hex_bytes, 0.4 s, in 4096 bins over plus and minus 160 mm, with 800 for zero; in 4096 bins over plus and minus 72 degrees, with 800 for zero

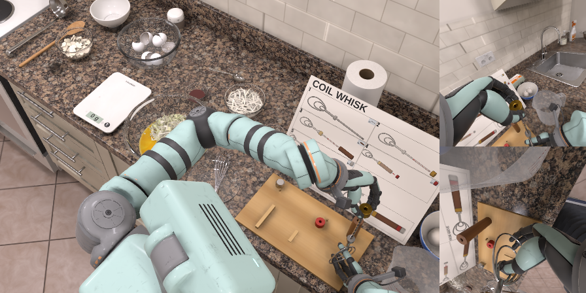R 267 1106 464, -31 9 95, 3 100 -9, 42, tips 14 13 105, 19 72 106, 4 64 107. L 272 852 450, 29 89 -35, -80 2 -61, 20, tips 13 -23 104, 17 -55 105, 4 -56 105. Base. Camera 1197, -2 81 58, 100 2 0

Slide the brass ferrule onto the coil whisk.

800800800800800800AB780080080080080080080080080074380296A7FF7EE801F24800800800800800800800800800800800800
